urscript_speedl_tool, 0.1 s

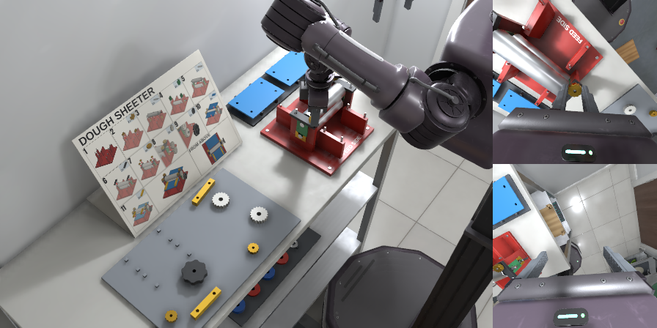R 431 989 1393, 1 100 0, 86 0 51, 110. L 178 1061 1026, 1 100 0, -6 0 -100, 26. Base. Camera 1206, 0 77 63, 100 0 0

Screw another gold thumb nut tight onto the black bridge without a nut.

speedl(in_tool([0.000, 0.000, 0.000, 0.00, 0.00, 0.00]), a=5) # right
rq_move(0) # right
speedl(in_tool([0.002, 0.002, 0.001, -0.01, 0.01, 1.06]), a=5) # left
rq_move(255) # left
set_base([0.000, 0.000, 0.00])
